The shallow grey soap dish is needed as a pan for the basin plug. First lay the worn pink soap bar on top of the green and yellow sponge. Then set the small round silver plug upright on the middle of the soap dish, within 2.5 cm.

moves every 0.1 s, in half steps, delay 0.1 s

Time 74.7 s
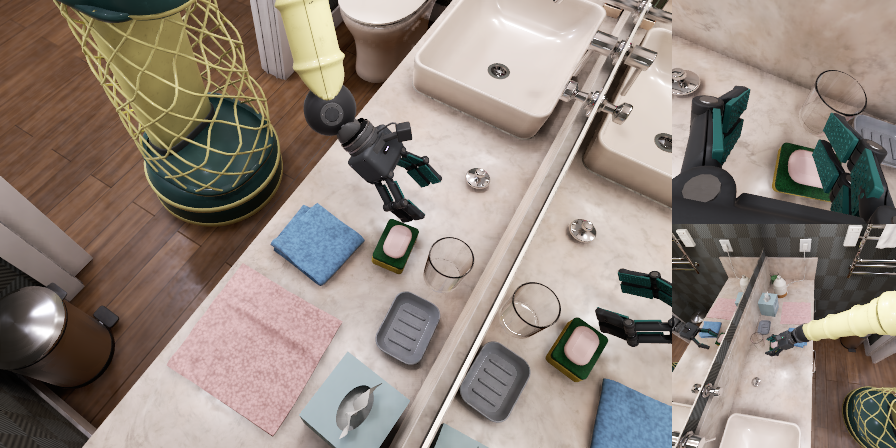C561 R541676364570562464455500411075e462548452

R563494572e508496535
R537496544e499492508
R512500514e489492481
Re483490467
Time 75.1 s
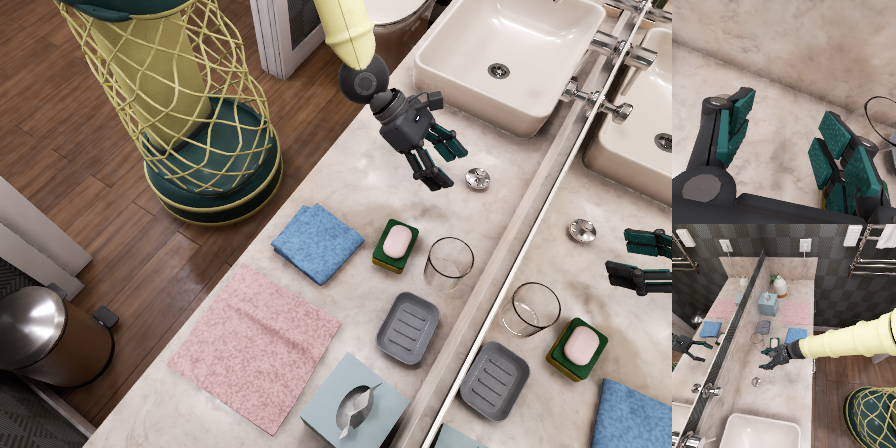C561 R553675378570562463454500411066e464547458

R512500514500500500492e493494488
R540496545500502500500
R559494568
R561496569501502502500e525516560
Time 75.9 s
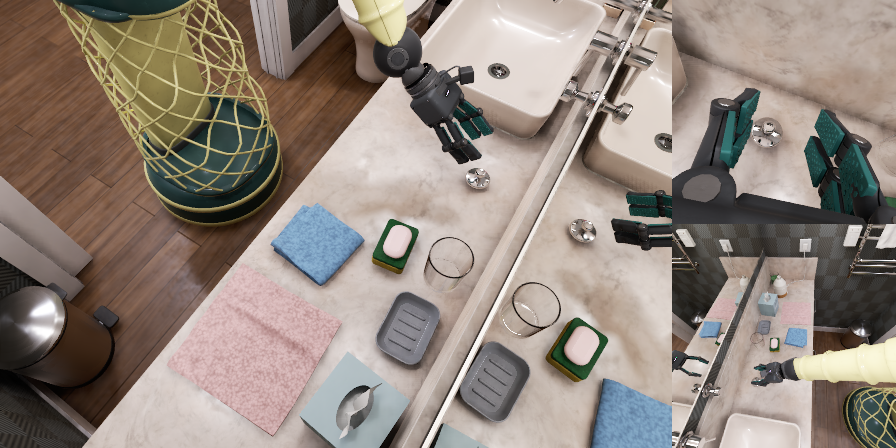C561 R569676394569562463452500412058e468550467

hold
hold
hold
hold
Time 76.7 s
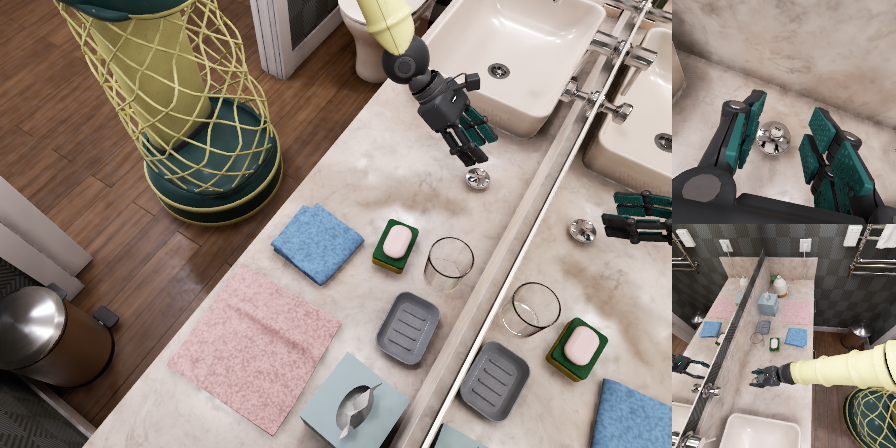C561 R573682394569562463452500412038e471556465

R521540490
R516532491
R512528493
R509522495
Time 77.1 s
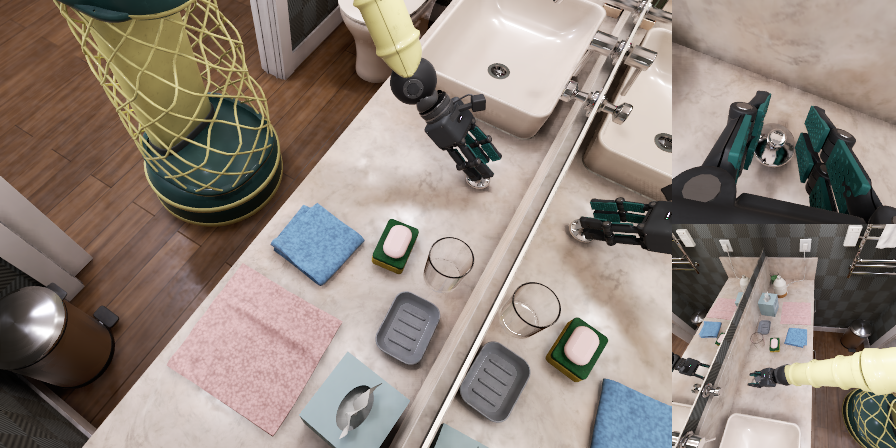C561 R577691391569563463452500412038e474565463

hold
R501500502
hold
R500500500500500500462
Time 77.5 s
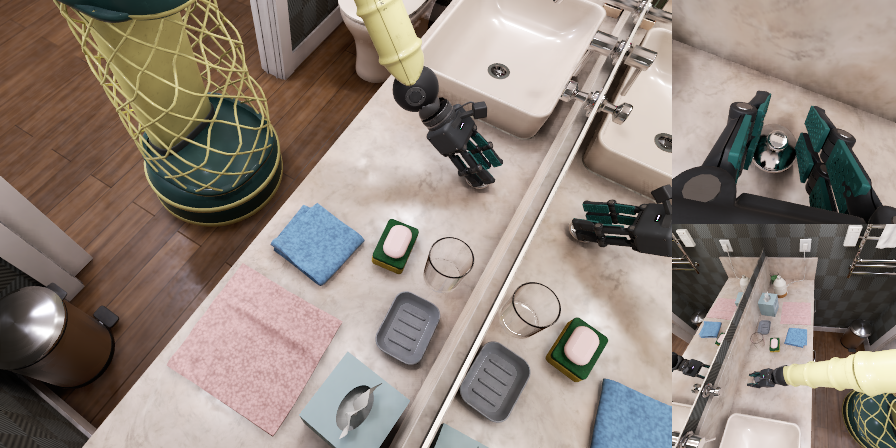C561 R578694390569562463452500412038e476568462

hold
hold
hold
hold
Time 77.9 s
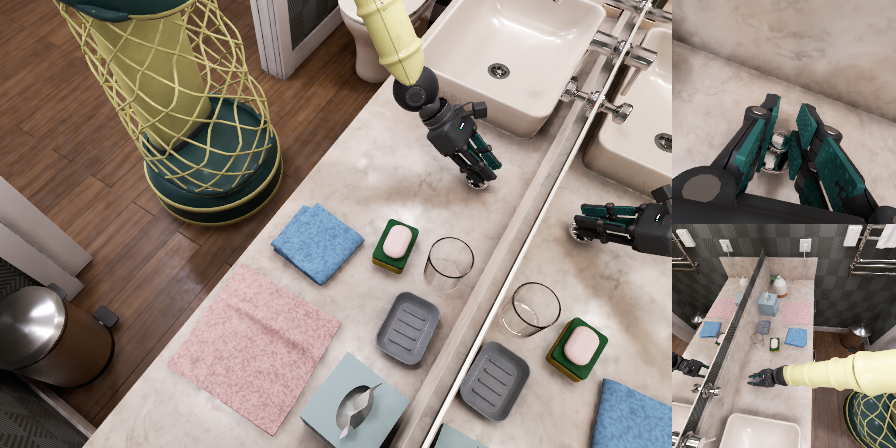C561 R578694390569562463452500412020e476568462

hold
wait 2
R499476498e491480495
R493454495e482462491
R479440484e470446480
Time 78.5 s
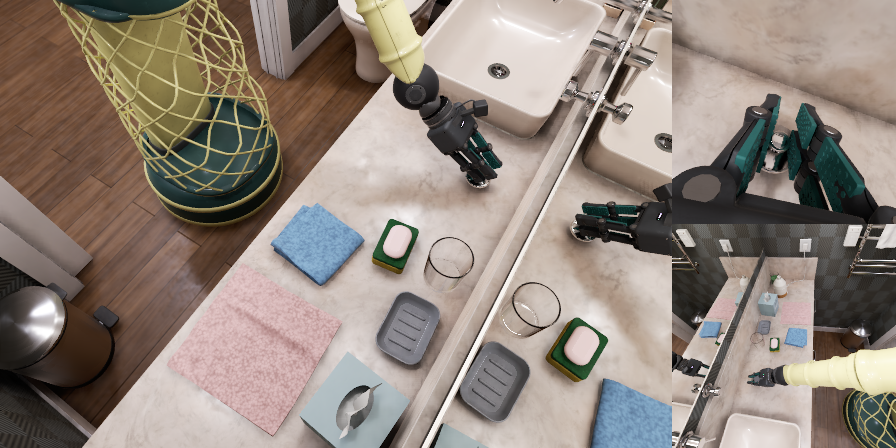C561 R578691390569562462452500412019e475567462

R463438471e463440468
R448440457500502500500e457436461
R435446447500504500500
R428452443500506500500
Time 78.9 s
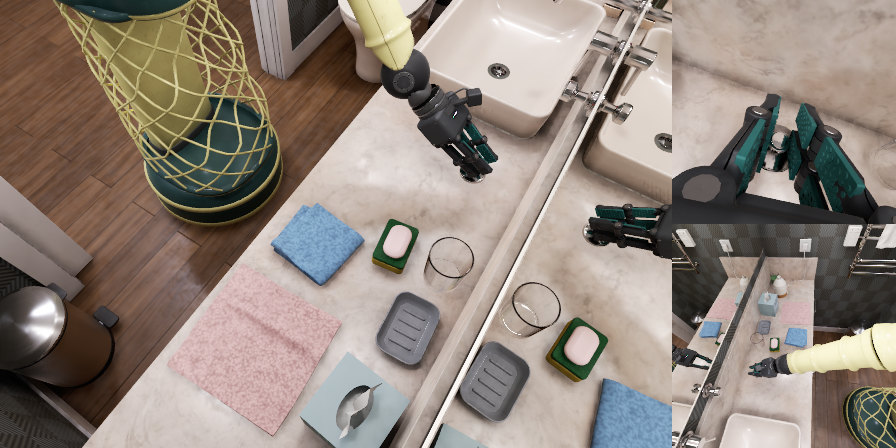C561 R569678382568562461451500413019e468555457

R427458441500506500500
R427464438501506502500
R426466437501506502500
R426468434500508500500e464466470
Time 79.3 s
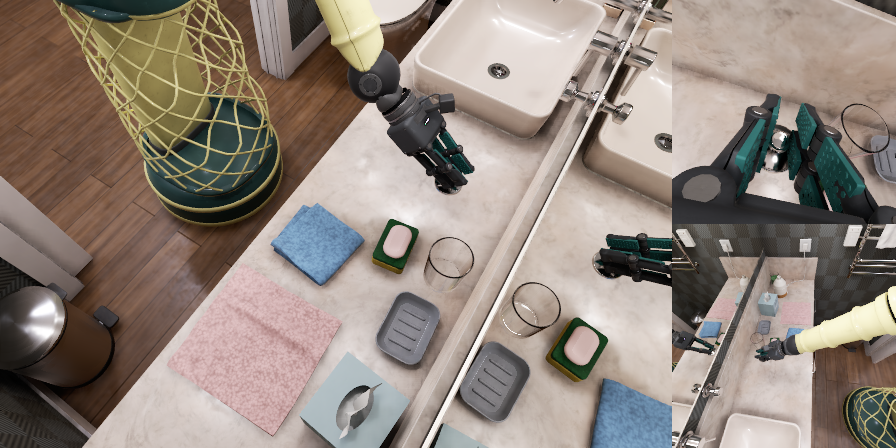C561 R553669369566562459447500415019e458544449

R429472431500508500500e466474469
R437478425500506500500
R442486418500506500500e471492456
R448494410500508500500e477504454
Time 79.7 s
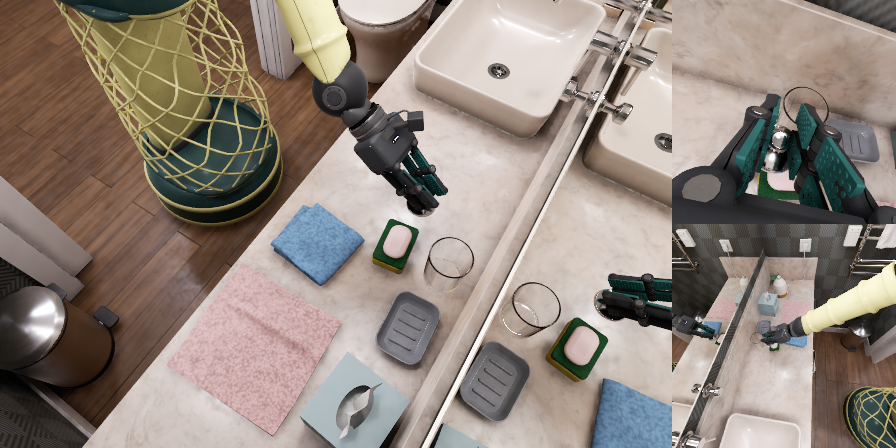C561 R538664353564562455443500418019e449537440

R463504409498508501500e475516440
R477516407498508501500e479532431
R491526406500506500500e486544431
R504536405500506500500e495558431
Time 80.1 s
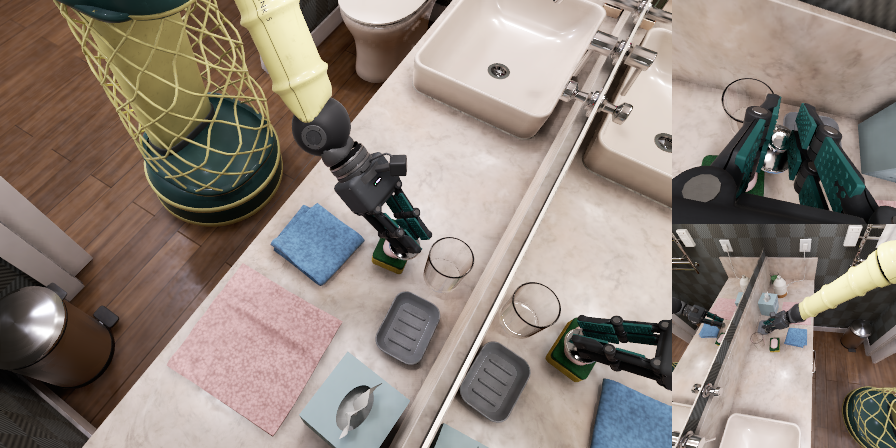C561 R531666333561563452438500421019e444541427

R511540410499508498500e497566434
R511542420e498568442
R512542433499504498500e498566447
R510542453e501558460
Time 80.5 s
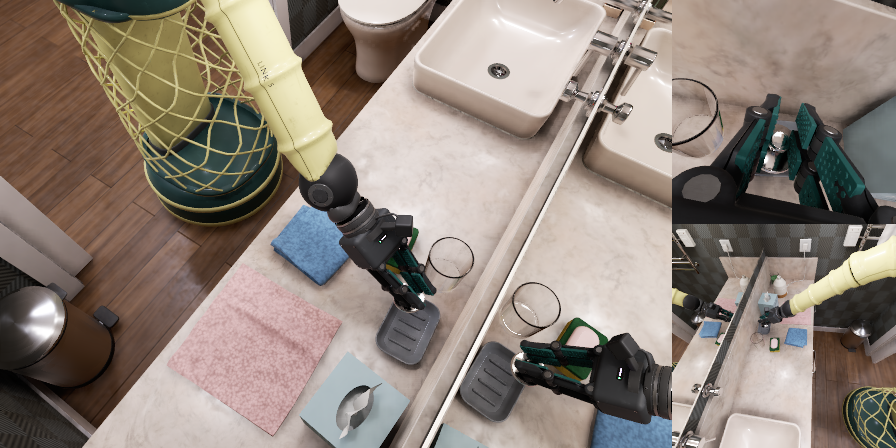C561 R532675314559563449435500424019e441554411

R507538471e504546476
R504522489e505526491
Re504508499
hold
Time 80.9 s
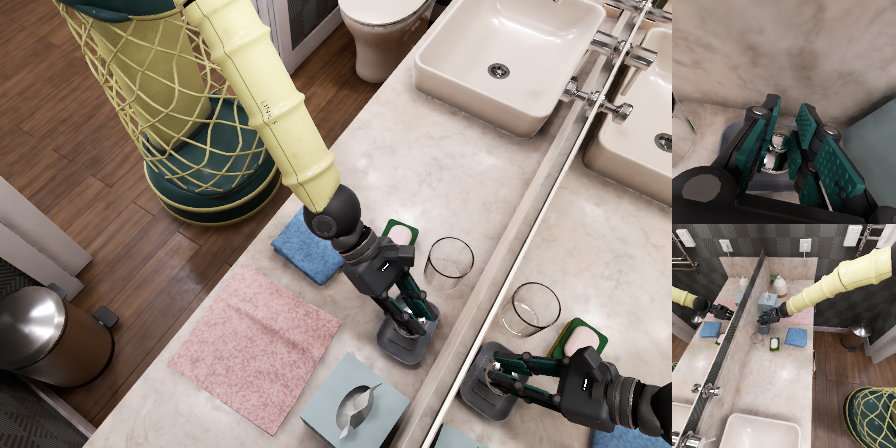C561 R533682307559562449435500424019e441564404

hold
hold
hold
R501498502
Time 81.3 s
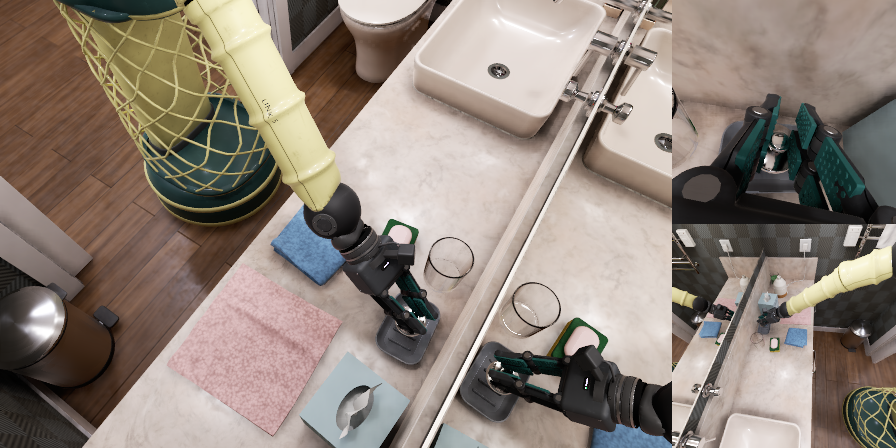C561 R533682308559562449435500424019e442564405

hold
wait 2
R501516502
R501534502
R501538502
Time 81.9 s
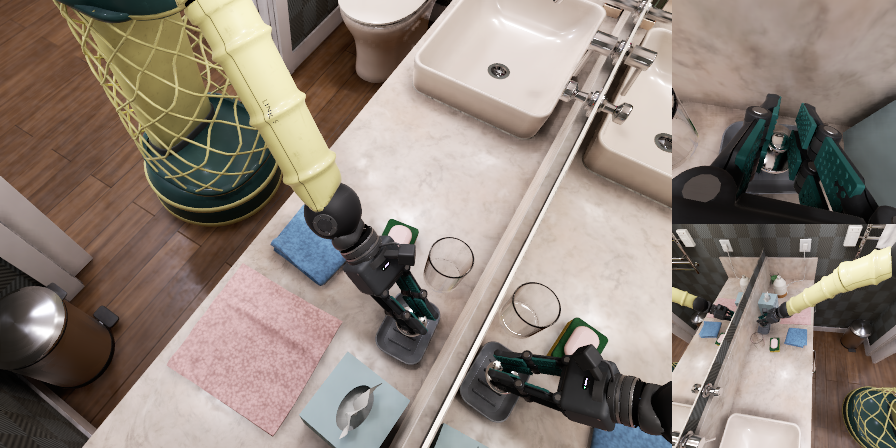C561 R534683308559562449435500424019e442565405

R498532501
R498524501
R498516501
R498510501
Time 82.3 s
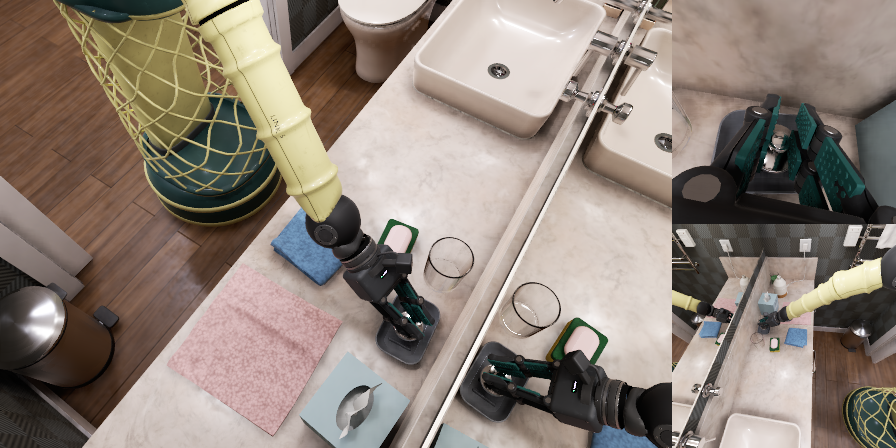C561 R534690308559562449435500424019e445571405

hold
hold
R501500502500500500525
hold
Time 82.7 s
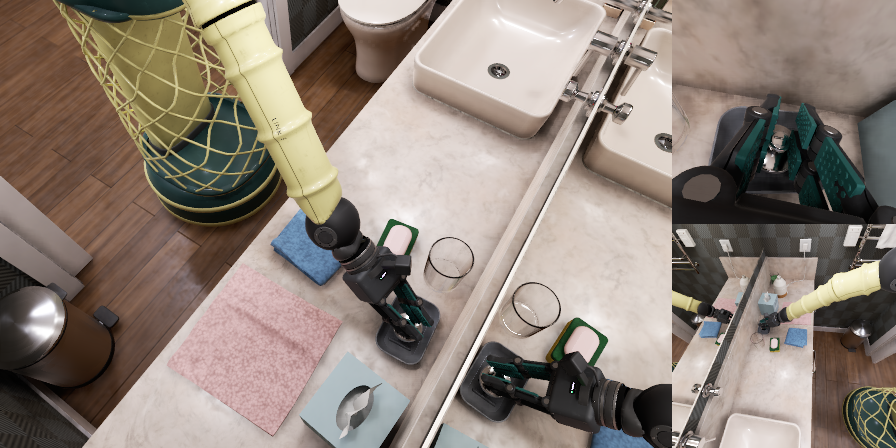C561 R534692308559562449435500424019e446572405

hold
hold
hold
hold
R494486505
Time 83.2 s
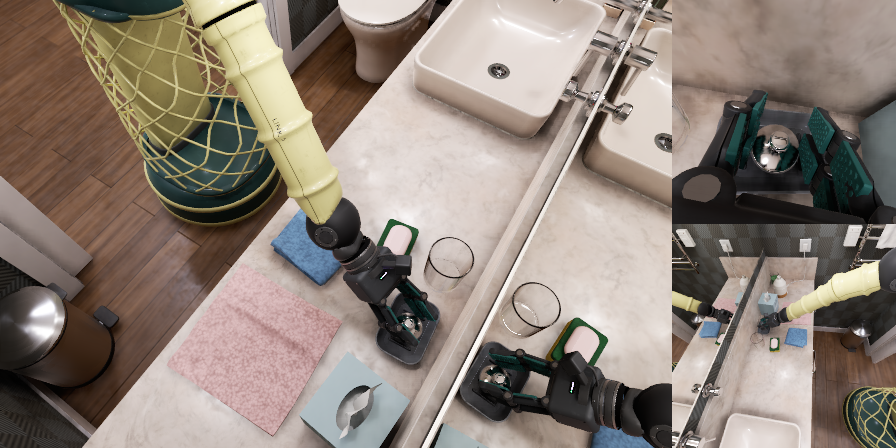C561 R534692308559562449435500424045e446572405

R485462513
R477438522500500500504
R472422529
R468416530500500500515e465414521
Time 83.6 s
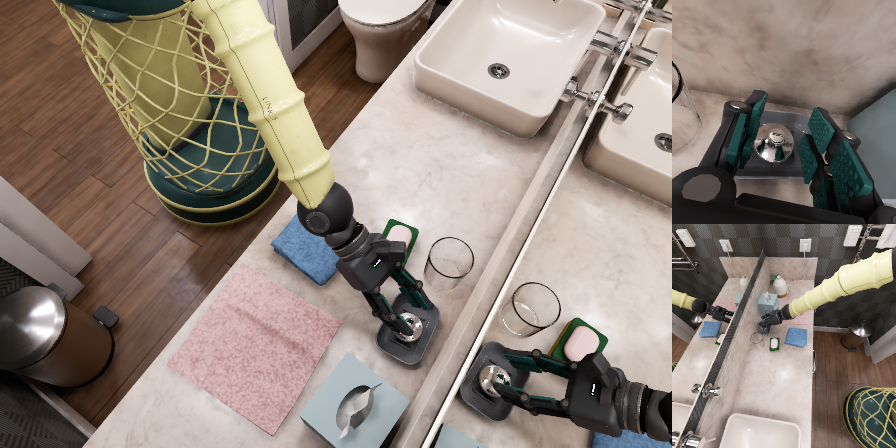C561 R530682311559562449435500424045e444564408

R466416528e459416519
R468424527501500502522
R472434523
R483452517
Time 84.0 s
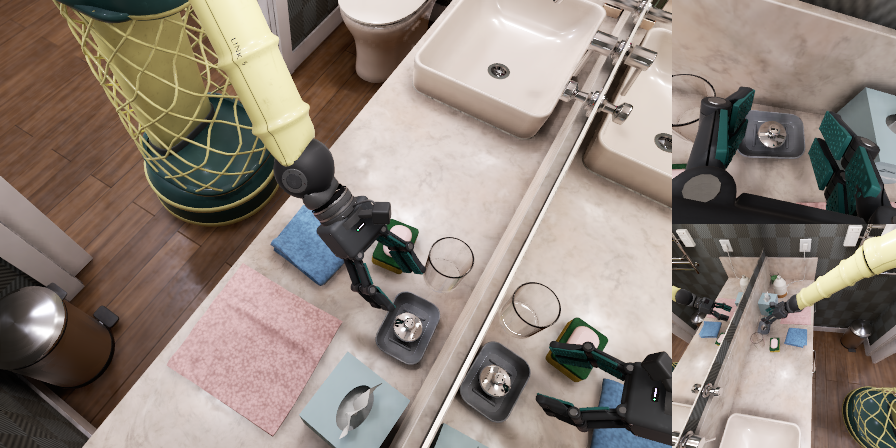C561 R523665317559562449435500424067e437546414

R494480508
hold
hold
R500498500
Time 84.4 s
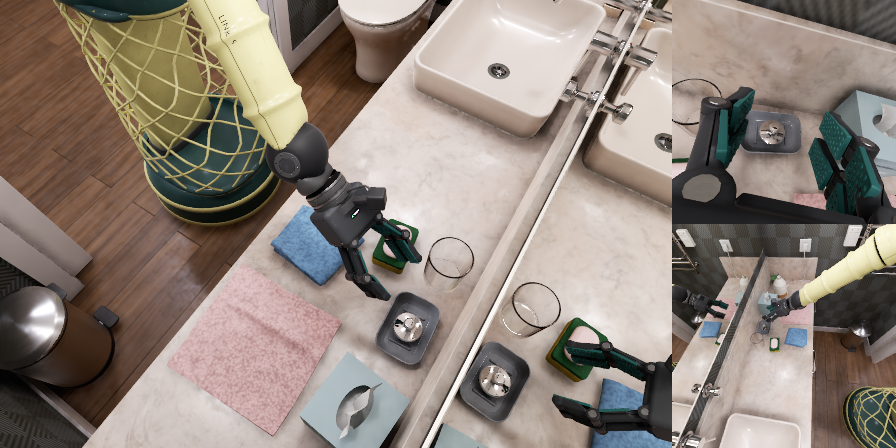C561 R521661319559562449435500424067e434540416

hold
hold
R498496501
hold
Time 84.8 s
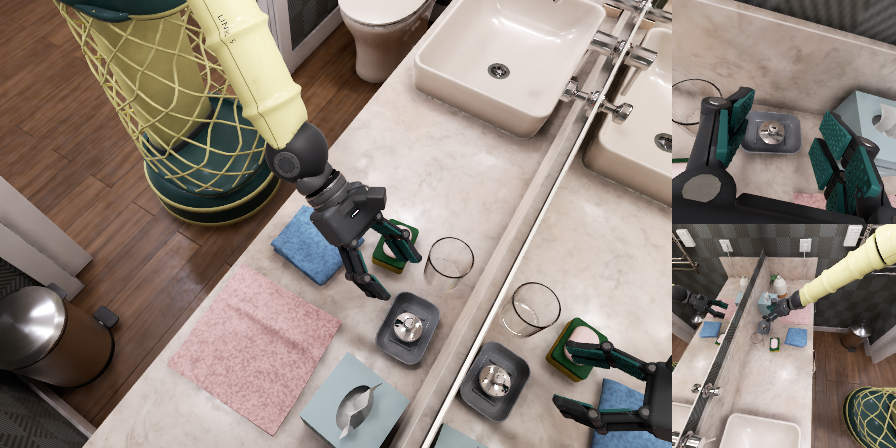C561 R521661319559562449435500424067e434540415

hold
hold
hold
hold
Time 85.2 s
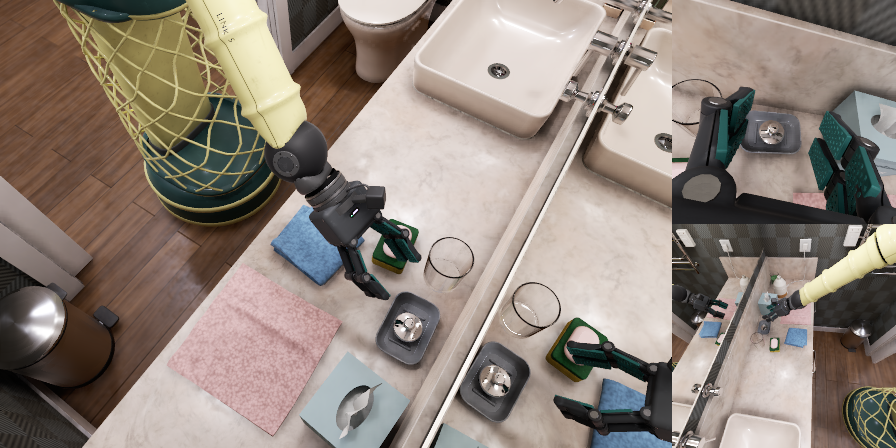C561 R521660319559562449435500424067e434540416

hold
hold
hold
hold
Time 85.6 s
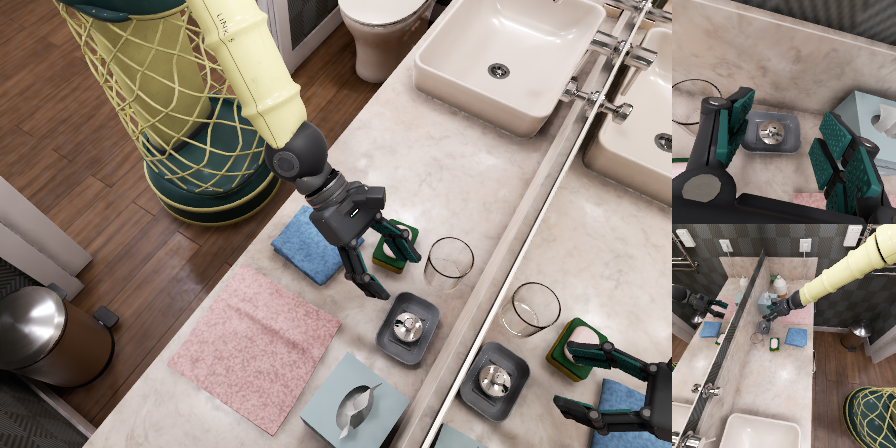C561 R521660319559562449435500424067e434540416

hold
hold
hold
hold
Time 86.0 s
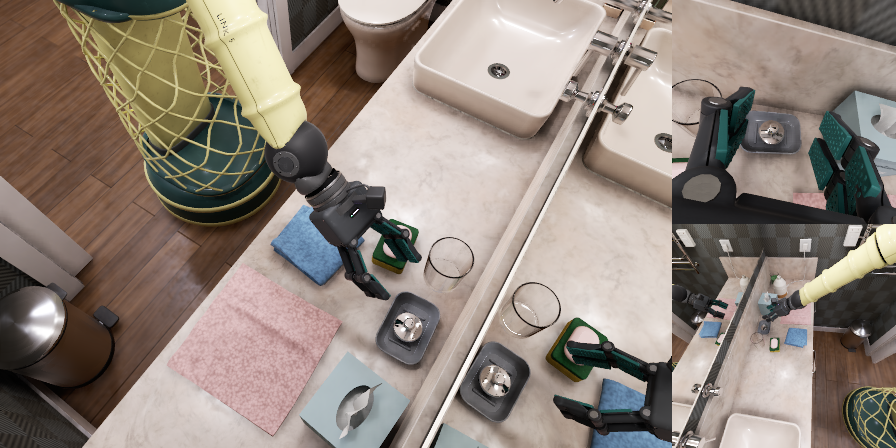C561 R521660319559562449435500424067e434540416

done
